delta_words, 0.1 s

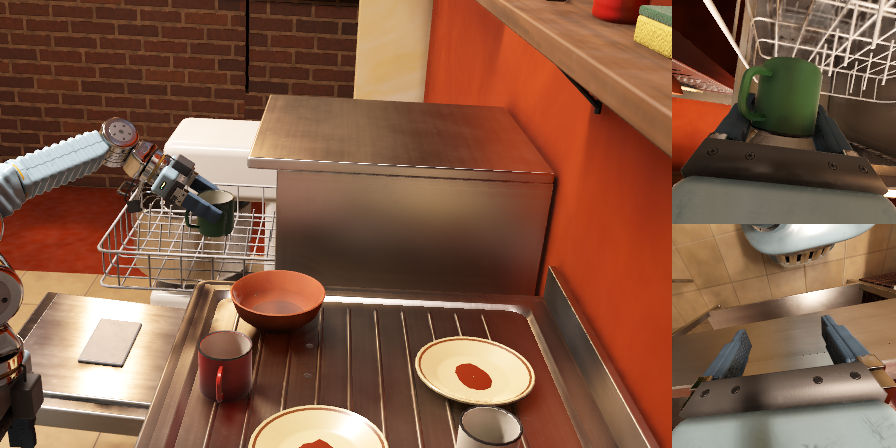R -328 587 658, 0 100 0, 1 0 100, 94. L -201 569 1382, 85 53 -1, 2 -2 100, 73. Camera 1529, 2 39 92, 100 -5 0

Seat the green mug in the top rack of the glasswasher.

R right 0 tipaway 0 L right 7 down 38 away 3 tipnear 1 ccw 1 close 9
